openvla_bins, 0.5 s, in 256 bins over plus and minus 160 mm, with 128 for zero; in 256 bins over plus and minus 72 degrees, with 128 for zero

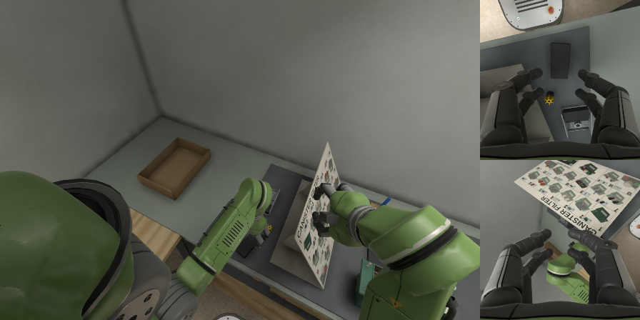R 193 107 481, -1 4 100, -7 100 -4, 25, tips 18 -20 147, 18 20 146, -18 20 147, -18 -20 147. L 38 261 748, 0 68 74, -77 -47 43, 55, tips 18 35 147, 18 -35 147, -18 -35 147, -18 35 147. Base. Camera 1627, 0 -67 -74

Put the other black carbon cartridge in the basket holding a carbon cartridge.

128 128 128 128 128 128 50 128 128 128 128 128 128 128 128 128 128 128 128 121 158 148 129 129 128 111 128 128 128 128 128 128 128 128 128 128 128 128 128 128 128
